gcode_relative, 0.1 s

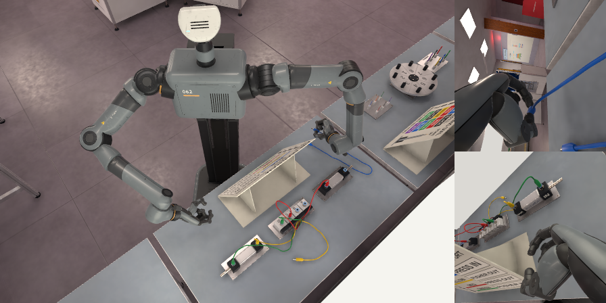R 424 3 146, -73 63 -27, 60 40 -69, 12, tips 17 27 108, 26 66 109, 6 44 75, -13 40 66. L -43 497 65, -40 -59 -70, 91 -31 -26, 0, tips 16 -34 107, 25 -57 109, 6 -44 67, -13 -42 60. Base. Camera 893 156 1314, -53 -7 -84, -6 100 -4

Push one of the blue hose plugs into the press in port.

T1 G91 G1 X0.0 Y0.0 Z0.0 A0.0 B0.0 C0.0 S12.0
T2 G91 G1 X6.5 Y0.2 Z15.7 A4.3 B2.6 C1.9 S0.6
T2 M100 (thumb) 0.5 -2.7 -1.4
T2 M100 (index) 0.0 2.0 -1.0
T2 M100 (middle) 0.0 -0.1 -1.2
